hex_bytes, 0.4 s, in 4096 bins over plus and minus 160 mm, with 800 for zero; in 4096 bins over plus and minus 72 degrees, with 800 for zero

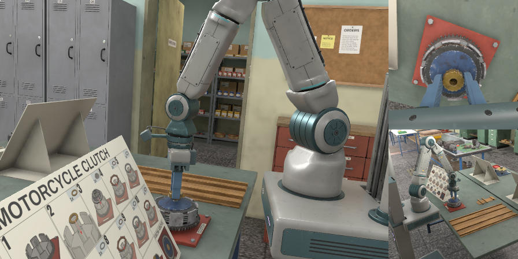R -26 314 835, -1 100 1, -14 -1 99, 34. Base. Camera 415, 1 17 98, 100 -8 0

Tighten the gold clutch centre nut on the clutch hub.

8028028027FF7F9CFAFF3800800800
